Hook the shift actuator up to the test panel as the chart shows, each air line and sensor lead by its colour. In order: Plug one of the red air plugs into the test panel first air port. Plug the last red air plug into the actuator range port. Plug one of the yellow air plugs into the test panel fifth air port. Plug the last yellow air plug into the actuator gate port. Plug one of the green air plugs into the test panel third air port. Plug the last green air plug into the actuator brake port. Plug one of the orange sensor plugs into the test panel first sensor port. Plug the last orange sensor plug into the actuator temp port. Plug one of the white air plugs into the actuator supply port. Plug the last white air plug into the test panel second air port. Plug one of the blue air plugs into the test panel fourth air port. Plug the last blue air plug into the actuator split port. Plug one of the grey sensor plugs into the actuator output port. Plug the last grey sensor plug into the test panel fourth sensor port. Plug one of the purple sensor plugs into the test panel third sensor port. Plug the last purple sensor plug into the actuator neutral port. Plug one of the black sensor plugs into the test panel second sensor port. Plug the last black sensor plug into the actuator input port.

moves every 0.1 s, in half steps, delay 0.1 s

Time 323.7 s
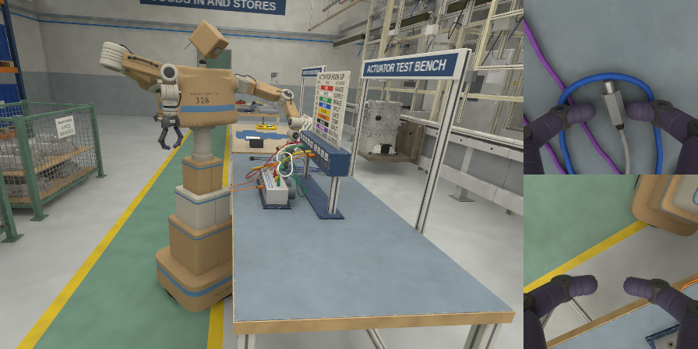C518 R407575551499600500545500589023t500480630i500519631e358486544 L544635695486599501507500600026t500521630i500479630e537526728

L503456504t500497499i500505499
L511422505499498496500i500502499
L532400512498496484500t500503501i500496501
L547402518497494474500
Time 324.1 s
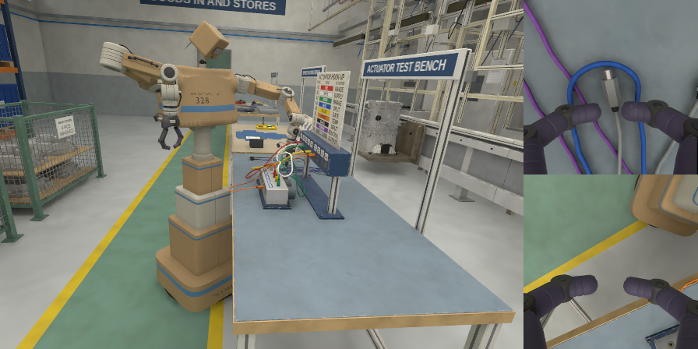C518 R408575551499600501545500589023t500480630i500519631e358486544 L546624695489599500506500600017t500518629i500484629e537518735

L534438514498494482500t500503501
L513476506i500498501
hold
hold
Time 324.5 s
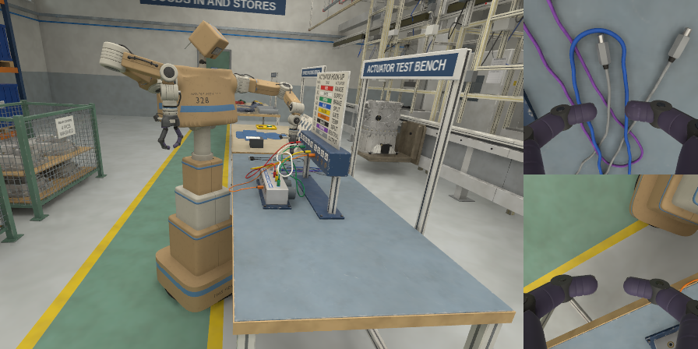C518 R407575551499600500545500589023t500480630i500519631e358486544 L552614698499600499503501600025t500521630i500480630e536515740

hold
L511476507497498490500
L528458510495494480500
L534450514493494477500
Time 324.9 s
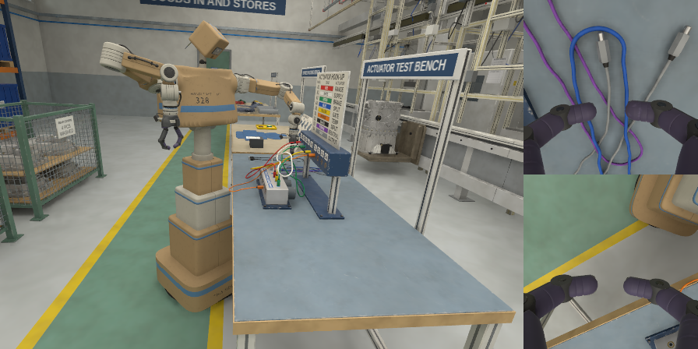C518 R408575551499600501545500589023t500480630i500519631e358486544 L554611698504600497502502600025t500521630i500479630e534513744

L536446515493494477500
L551430519492492469500
L568416523491488461500
L572412525489490463500
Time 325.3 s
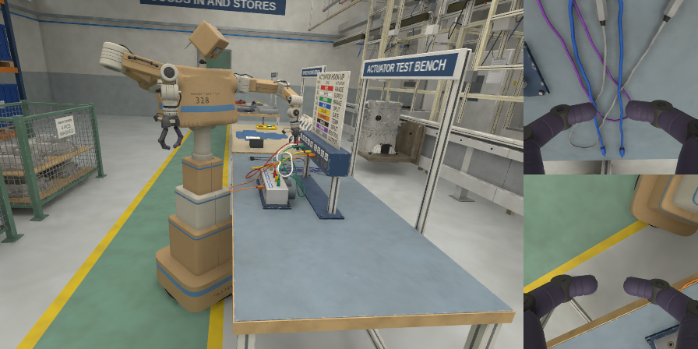C518 R408575551499600501545500589023t500480630i500519631e358486544 L565598701525597492498508600025t500521630i500479630e529509754

L566418523492492471500
L543446516496496482500
hold
hold
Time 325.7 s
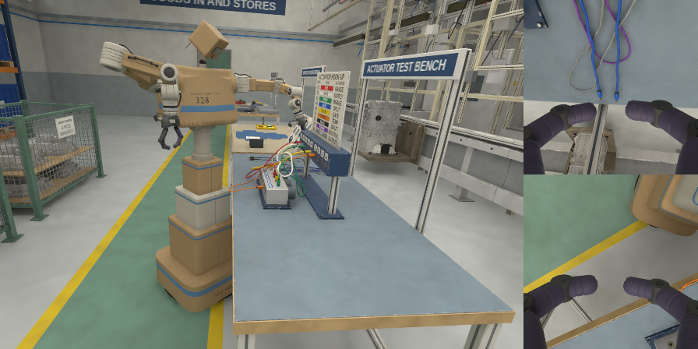C518 R407575551499600500545500589023t500480630i500519631e359486544 L577585705541590489495514599025t500521630i500479630e525508759

hold
hold
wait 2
L496496499
hold
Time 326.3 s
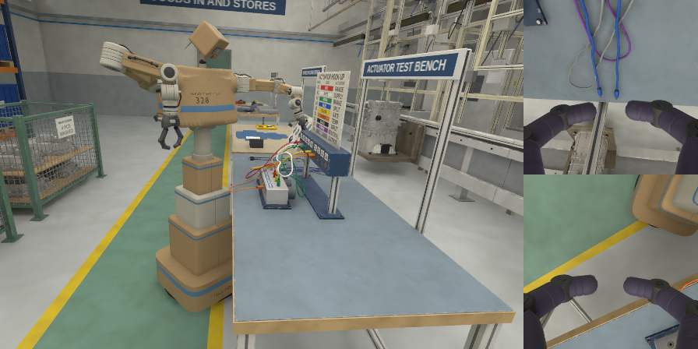C518 R408575551499600500545500589023t500480630i500519631e359486544 L577585705541590489495514599025t500521630i500479630e525508759

hold
hold
L496498503
L497498506500498500500 B500500498
L496496513 B500500496
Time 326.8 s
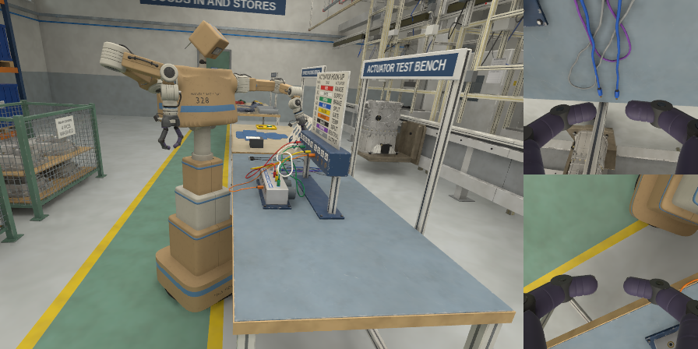C518 R407575551499600500545500589023t500480630i500519631e358486544 L577585705541590489495514599025t500521630i500479630e525508759

L494496517500496500500 B500500493
L493496521500496500500 B500500491
L492498525500496500500 B500499490
L490498530500496500500 B500499487
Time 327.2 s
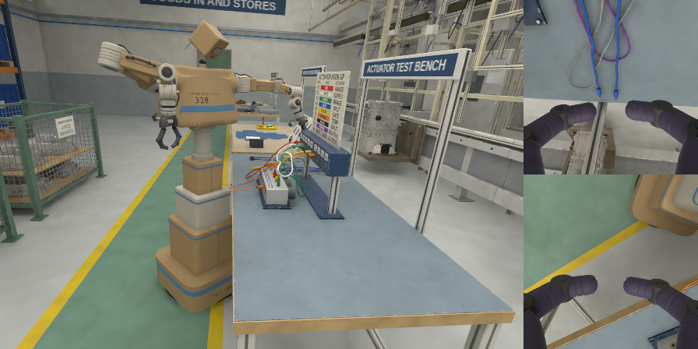C518 R405575551499600500547500588023t500480630i500519631e356486545 L577585705541590489495514599025t500521630i500479630e525508760

L489496532500494500500 B500500485
L488496539500492500500 B500500483
L490498543500492500500 B500499482
L488496543500492500500 B500499481
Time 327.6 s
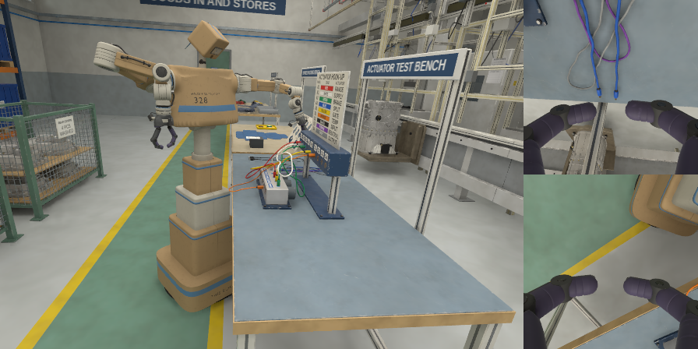C518 R399575551499600501551500586023t500480630i500519631e351486548 L577585706541591489494514599025t500521630i500479630e525508760

L485496546500492500500 B500500480
L485496551500492500500 B500500478
L486498553500492500500e466506531 B500499477
L485498554500490500500e466510529 B500499476
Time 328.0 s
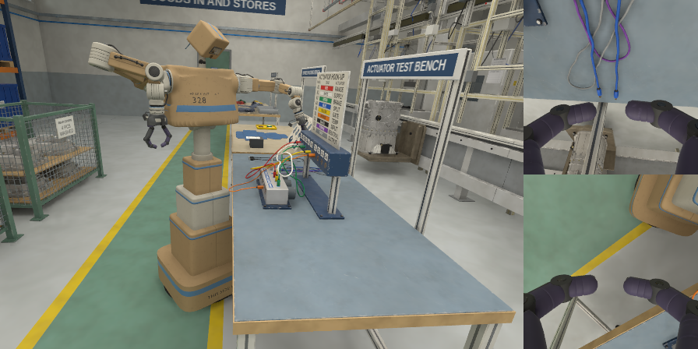C518 R391575553499600501557500582023t500480630i500519631e342486553 L577585706541591489495514599025t500521630i500479630e524509759

L484496554500490500500e465508531 B500499475
L484496557502490499500e465506529 B500499475
L483498558502490499500 B500499475
L485498554500490500500 B500500476
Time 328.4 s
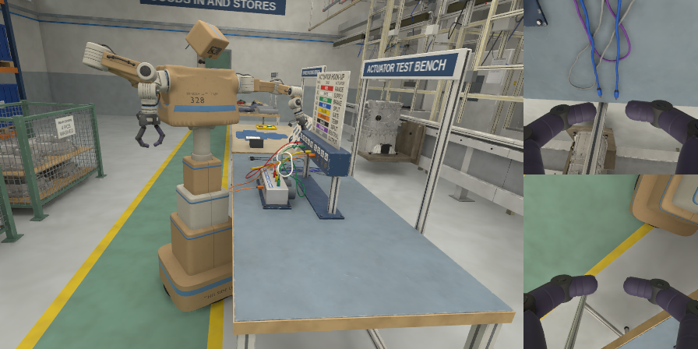C518 R383575554499600501562500578023t500480630i500519631e333486558 L577585705541590489495514599025t500521630i500479630e522510758

L485498554500490500500 B500500476
L486496554500490500500 B500499477
L485496553500490500500 B500499477
L484498550500492500500 B500499478
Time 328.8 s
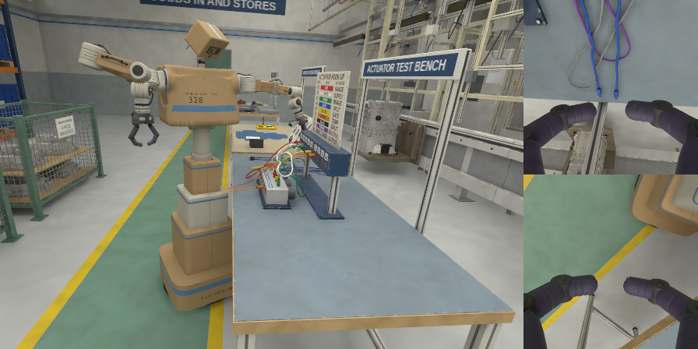C518 R375575557499600501568500574023t500480630i500519631e326486564 L577585705541590489495514599025t500521630i500479630e520510757

L485498546500492500500 B500499479
L487498543500492500500e468506521 B500500481
L489496541500492500500e469510519 B500500482
L491498536500494500500e474506515 B500499484
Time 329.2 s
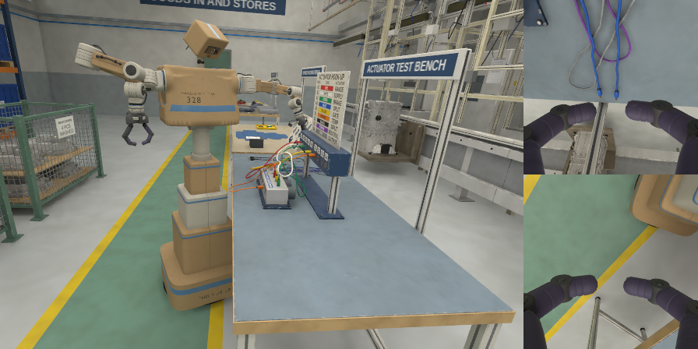C518 R369575559500600501571500570023t500480630i500519631e321486568 L577585705541590489495514599025t500521630i500479630e519511756

L491498531500494500500 B500499486
L492498527 B500500488
L493496524500496500500 B500500490
L494496519 B500500492
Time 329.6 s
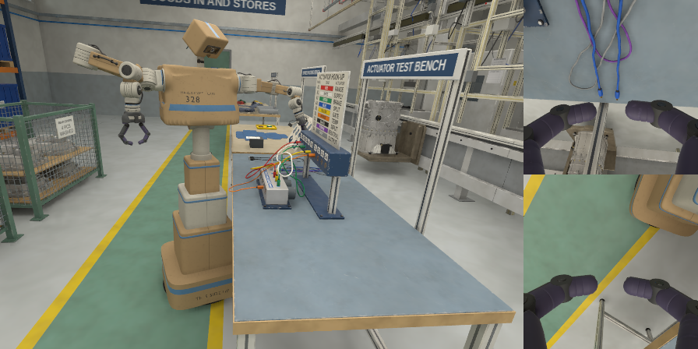C518 R364575561499600501574500567023t500480630i500519631e316486573 L577585705541591489495514599025t500521630i500479630e517511754

L496498514500498500500 B500500494
L496498509
B500500499
hold
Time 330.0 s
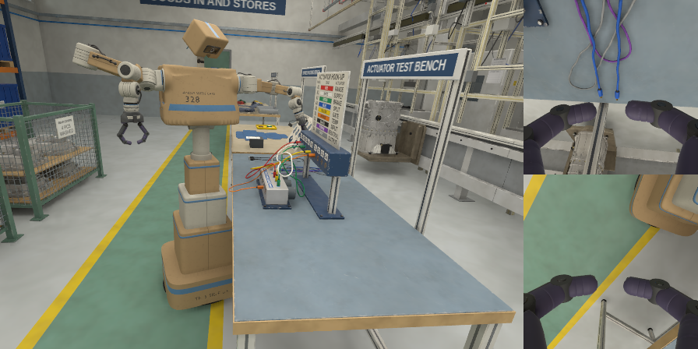C518 R363575561500600501575500566023t500480630i500519631e315486574 L577585705541591489495514599025t500521630i500479630e516511754

hold
hold
R498502501e496516498 L498502501e504486500
R498516501e494546494 L498514501e507470496
R498532501e492574493 L497530502e509470492
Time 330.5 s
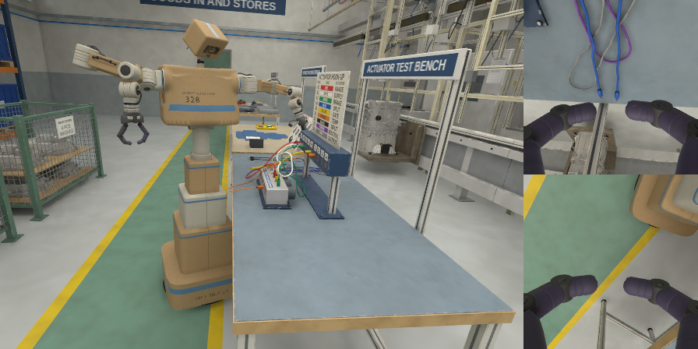C518 R363575562500600501575500566023t500480630i500519631e315487573 L577586705541591489495514599025t500521630i500479630e517510754

R497544502e494580494 L497542502e510482490
R497552502e497570495 L498550501e513492486
R497552502e500556496 L498550501e513500486
R498538501e501540497 L498538501e509506488
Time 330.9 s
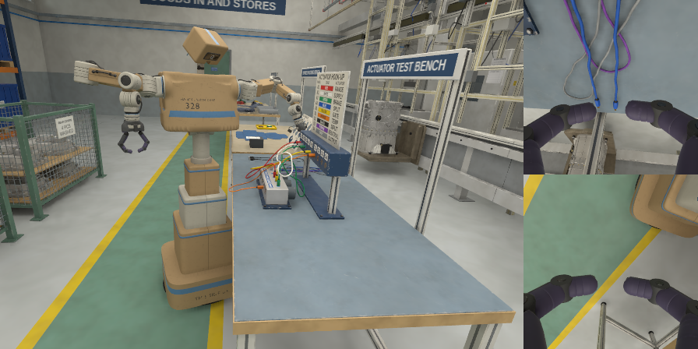C518 R363586562499600501575500566023t500480630i500519631e314502572 L577596705541591489495514599025t500521630i500479630e519506752

R498530501e500532500 L497528502e504508491
R498532501e500534500 L497532502e506510487
R498536501e500538500 L498536501e509510483
R498534501e500540500 L498532501e508508482
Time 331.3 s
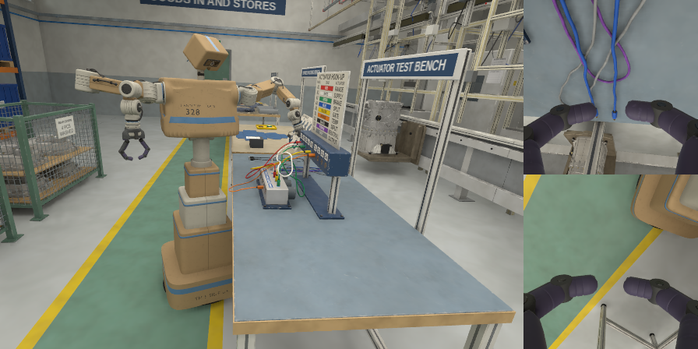C518 R363595562500600501575500566023t500480630i500519631e314513572 L577605705541591489495514599025t500521630i500479630e522508748

R498522501e500532500 L498520501e504500484
Le504490486
hold
hold
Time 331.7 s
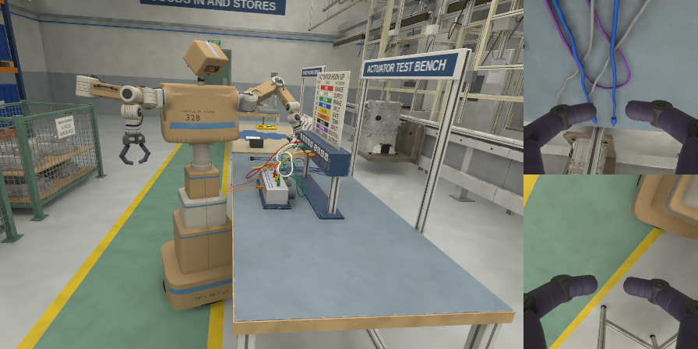C518 R363597561500600501575500566023t500480630i500519631e314517572 L577608705541591489495514599025t500521630i500479630e522507745

hold
hold
L535506489
L574514476
L600520466
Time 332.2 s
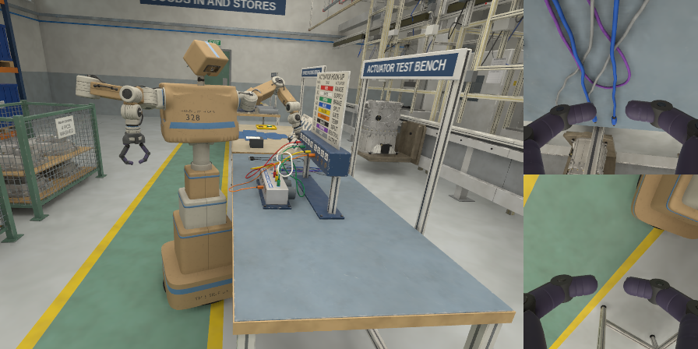C518 R363597562500600501575500566023t500480630i500519631e314517572 L580608704541590489495514599025t500521630i500479630e525508744

L613520463500498500500
L617522463
L615522464501498497500
L613524468
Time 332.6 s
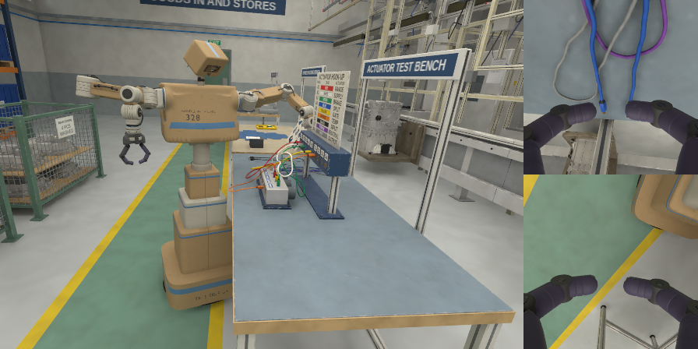C518 R363597561499600501575500566023t500480630i500519631e314517572 L607614695540591489494515599025t500521630i500479630e542522728

L607528473
L591532485501498497500
L570532497
L538518501
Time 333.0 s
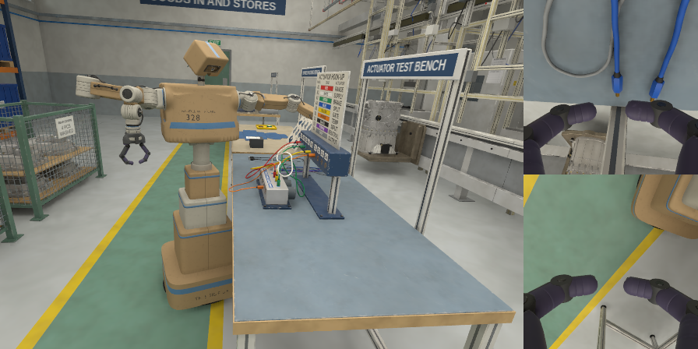C518 R363597561499600501575500566023t500480630i500519631e313517572 L628622690540591489494515599025t500521630i500479630e551537710

hold
hold
hold
L493516504t500499500
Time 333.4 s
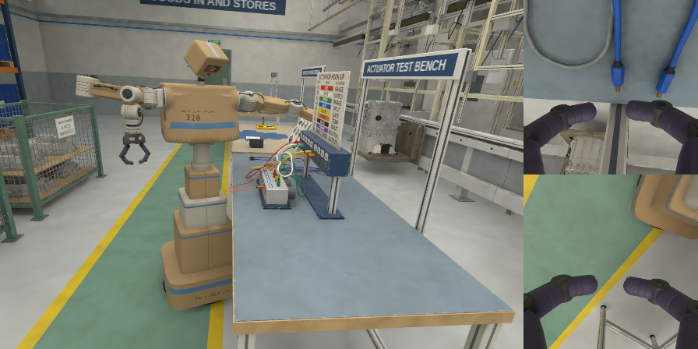C518 R363597562500600501575500566023t500480630i500519631e313517572 L631623690541591489494514599025t500521630i500479630e551539707

L491536505502498499500t500497499i500504499
L493542504t500497500i500503500
L497536502501500497500t500497499i500504498
L497528502t500501500i500500501
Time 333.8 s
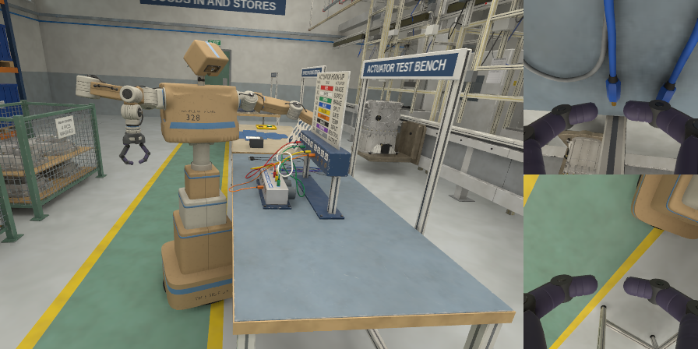C518 R363597561499600501575500566023t500480630i500519631e313517572 L630631691541591491493514599020t500519630i500482630e551543705

L496522500t500499499i500504499
L498510501t500502501i500499501
L498502501t500500501
hold
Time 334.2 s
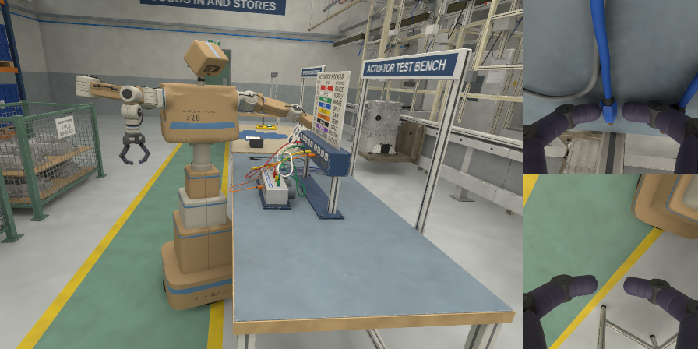C518 R363598561500600501575500566023t500480630i500519631e313517572 L630635691542590491493514599018t500518628i500484630e551546703

hold
Lt500501502
Lt500497502i500505500
hold
Lt500497501
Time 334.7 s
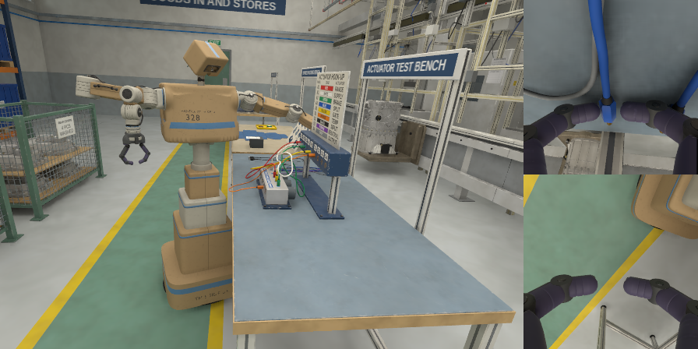C518 R363598561500600501575500566023t500480630i500519631e314517572 L630635691542590491493513599015t500516629i500484631e551546703

Lt500497501i500505500
Lt500502501i500501500
Lt500499499i500506497
Lt500498498i500508495
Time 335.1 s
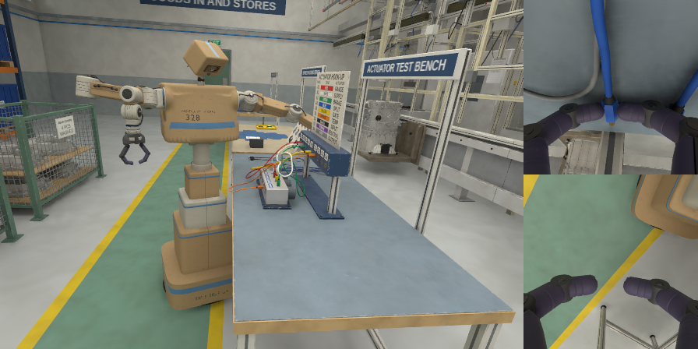C518 R363598561499600501575500566023t500480630i500519631e314517572 L630635691542590491493513599011t500514629i500487631e551546703

Lt500499499i500504497
Lt500498500i500504498
Lt500497500i500505498
hold
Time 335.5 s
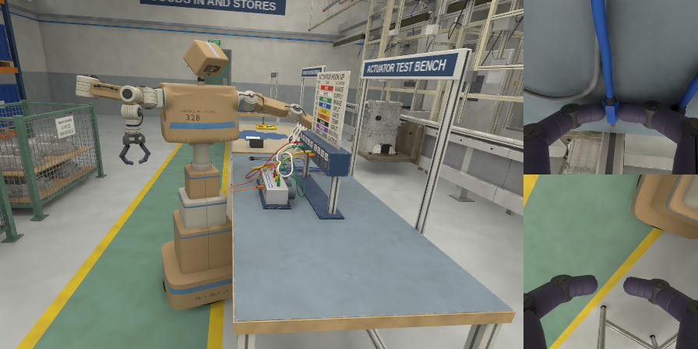C518 R363598561499600501575500566023t500480630i500519631e314517572 L630635691542590491493513599010t500514628i500488630e551546703

hold
L495476499
L493454500t500497499i500507496
L485428502503508501500t500496498i500508496
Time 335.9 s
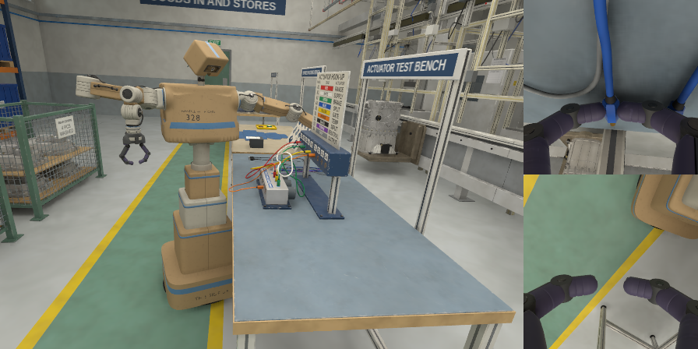C518 R363598561499600501575500566023t500480630i500519631e313517572 L630632691542590491493513599009t500514629i500488630e551545704

L471414503507518505500t500495498i500508496
L451408503513534506500t500494497i500508496
L432408502517544509500i500509496
L424414504516544507500t500493497i500510495
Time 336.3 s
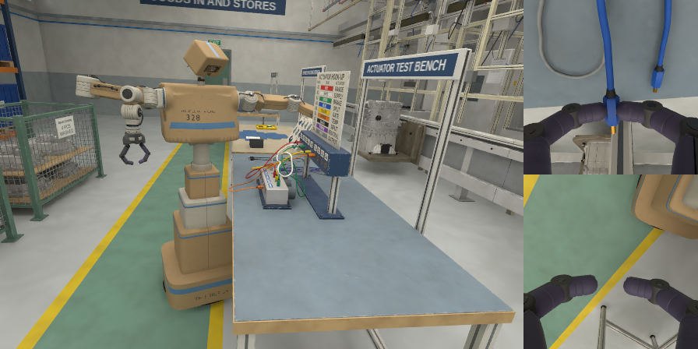C518 R363598561499600501575500566023t500480630i500519631e313517572 L623615691538592490510506599008t500513629i500489630e549532715

L430430503511534507500t500493496i500511494e476464546
L454456504507520505500t500492496i500512493
L482484501502508503500t500492495i500513492
Lt500491495i500514492
